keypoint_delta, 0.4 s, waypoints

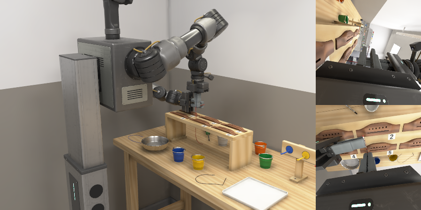R 195 472 1709, 0 100 0, 68 -1 -73, 1. L 218 483 1746, 67 1 -74, 1 -100 0, 12. Base. Camera 726, -1 27 96, 100 2 0

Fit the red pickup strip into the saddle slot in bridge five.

R503505497498501508497501496 L477500525501497500501497500 B500500500
